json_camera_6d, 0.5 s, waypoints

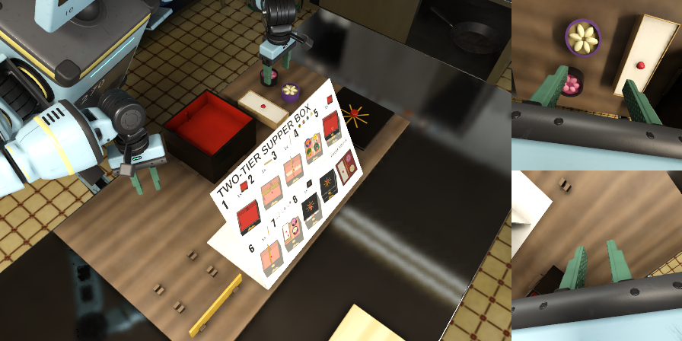R -241 34 986, 7 71 71, -95 26 -17, 29. L 62 -290 1296, 0 58 82, -63 63 -45, 76. Base. Camera 1000, 0 -58 -81
{"right": {"position": [-0.241, 0.034, 0.986], "rotation": [0.301, 0.660, -0.688, -0.951, 0.257, -0.169], "gripper": 0.029}, "left": {"position": [0.062, -0.290, 1.296], "rotation": [0.777, 0.515, -0.363, -0.630, 0.634, -0.449], "gripper": 0.076}, "base": [0.000, 0.000, 0.000]}

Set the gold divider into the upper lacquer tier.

{"right": {"position": [-0.244, 0.125, 0.939], "rotation": [-0.058, 0.691, -0.721, -0.998, -0.043, 0.040], "gripper": 0.029}, "left": {"position": [0.061, -0.290, 1.296], "rotation": [0.777, 0.515, -0.363, -0.630, 0.634, -0.448], "gripper": 0.076}, "base": [0.000, 0.000, 0.000]}
